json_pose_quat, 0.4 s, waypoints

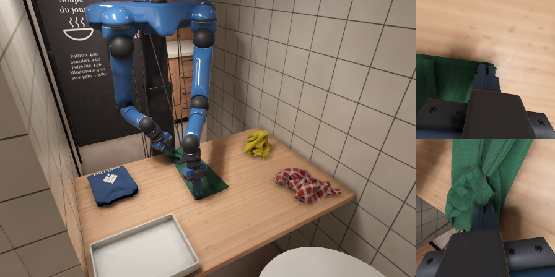R 305 -79 53, 9 52 -85, 44 -78 -43, 3. L 607 -85 34, 31 0 -95, 0 -100 0, 3. Base. Camera 1377 -459 829, -75 41 -52, 47 88 1
{"right": {"position": [0.305, -0.079, 0.053], "rotation": [0.254, -0.939, -0.209, -0.104], "gripper": 0.003}, "left": {"position": [0.607, -0.085, 0.034], "rotation": [0.001, 0.988, 0.001, 0.157], "gripper": 0.003}, "base": [0.000, 0.000, 0.000]}

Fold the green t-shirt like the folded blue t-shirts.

{"right": {"position": [0.305, -0.059, 0.035], "rotation": [0.297, -0.924, -0.206, -0.122], "gripper": 0.000}, "left": {"position": [0.607, -0.074, 0.025]}}
